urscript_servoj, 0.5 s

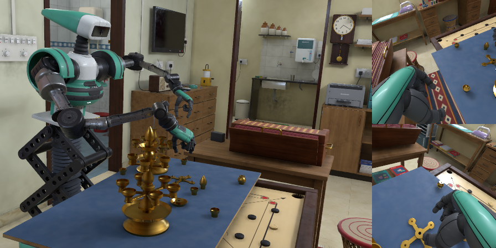R joints 54 24 -39 80 57 -64 15, 614 -59 171, -14 33 -93, 93 38 0, 28, tips 15 17 124, 15 77 126, 6 43 74, -10 40 66, -22 39 59. L joints 36 99 -38 123 88 -36 37, 461 301 253, 0 -36 -93, -100 1 -1, 28, tips 15 -17 124, 15 -77 125, 6 -43 74, -10 -40 66, -21 -39 59. Torso joints 226. Base. Camera 1144 -1456 581, -35 92 -20, 93 36 6
servoj([0.9341, 0.4275, -0.6869, 1.4016, 0.9880, -1.1235, 0.2570]) # right
rq_move(180) # right
set_thumb([0.015, 0.017, 0.124]) # right
set_index([0.015, 0.077, 0.126]) # right
set_middle([0.006, 0.043, 0.074]) # right
set_ring([-0.010, 0.040, 0.066]) # right
set_little([-0.022, 0.039, 0.059]) # right
servoj([0.6302, 1.7261, -0.6564, 2.1536, 1.5407, -0.6220, 0.6464]) # left
rq_move(180) # left
set_thumb([0.015, -0.017, 0.124]) # left
set_index([0.015, -0.077, 0.125]) # left
set_middle([0.006, -0.043, 0.074]) # left
set_ring([-0.010, -0.040, 0.066]) # left
set_little([-0.021, -0.039, 0.059]) # left
set_torso([0.226])
set_base([0.000, 0.000, 0.0000])

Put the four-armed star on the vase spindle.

servoj([0.8684, 0.4002, -0.7234, 1.2556, 1.0292, -0.9637, 0.1034]) # right
set_middle([0.006, 0.044, 0.074]) # right
set_little([-0.021, 0.039, 0.059]) # right
servoj([0.6318, 1.7286, -0.6558, 2.1545, 1.5444, -0.6220, 0.6449]) # left
rq_move(179) # left
set_thumb([0.015, -0.016, 0.124]) # left
set_middle([0.006, -0.044, 0.074]) # left
set_ring([-0.010, -0.041, 0.066]) # left
set_base([0.000, 0.000, -0.0006])
